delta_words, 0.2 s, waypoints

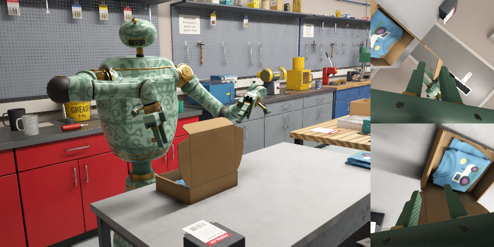R -95 302 1205, 24 97 1, 26 -7 96, 40. L 220 245 1362, -50 40 -77, 12 -85 -52, 25. Base. Camera 525, -1 19 98, 100 4 0

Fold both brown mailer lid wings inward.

R left 1 up 15 near 21 ccw 7 tipright 2 close 3 L right 7 up 2 away 1 tipaway 8 ccw 4 tipleft 2 B500500500
